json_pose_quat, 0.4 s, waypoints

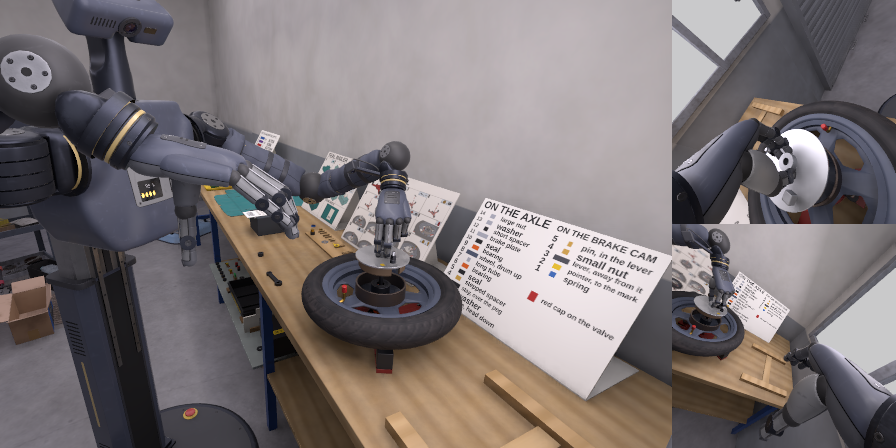R 470 -241 367, 21 15 -97, 79 55 26, 96, tips 15 -11 124, 21 103 125, 4 105 126, -13 105 122, -28 103 103. L 558 189 193, 0 0 -100, -19 98 0, 19, tips 14 -31 124, 24 -64 125, 6 -65 125, -10 -43 56, -22 -41 51. Base. Camera 694 -568 523, -29 89 -34, 95 32 2
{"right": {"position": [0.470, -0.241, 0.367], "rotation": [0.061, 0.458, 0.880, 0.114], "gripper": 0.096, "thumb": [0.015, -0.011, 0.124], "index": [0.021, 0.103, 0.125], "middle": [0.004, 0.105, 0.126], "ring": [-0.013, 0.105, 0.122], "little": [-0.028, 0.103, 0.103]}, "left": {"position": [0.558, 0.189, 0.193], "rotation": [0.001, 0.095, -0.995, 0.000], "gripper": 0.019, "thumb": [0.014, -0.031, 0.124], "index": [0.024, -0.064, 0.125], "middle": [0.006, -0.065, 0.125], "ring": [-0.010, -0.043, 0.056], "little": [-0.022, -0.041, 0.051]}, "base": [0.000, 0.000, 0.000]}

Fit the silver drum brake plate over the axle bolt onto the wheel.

{"right": {"thumb": [0.015, -0.011, 0.123], "index": [0.021, 0.105, 0.125], "ring": [-0.013, 0.106, 0.122], "little": [-0.027, 0.103, 0.103]}, "left": {"position": [0.558, 0.189, 0.163], "gripper": 0.004, "thumb": [0.016, -0.059, 0.113], "index": [0.022, -0.051, 0.120], "middle": [0.005, -0.049, 0.118], "little": [-0.021, -0.041, 0.051]}}
